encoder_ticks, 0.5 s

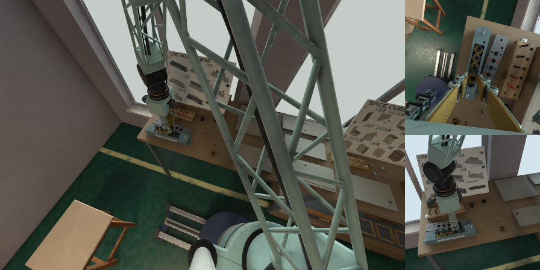R joints -54 41 113 0 26 -42, 446 569 117, 0 0 -100, 99 10 0, 30. Torso joints 225. Base. Camera 46 233 781, 51 18 -84, 33 -94 0
1436,2510,3334,2051,2349,1567,30,225,0,0,2048

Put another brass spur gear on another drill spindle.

1436,2514,3335,2052,2345,1567,0,225,0,0,2048
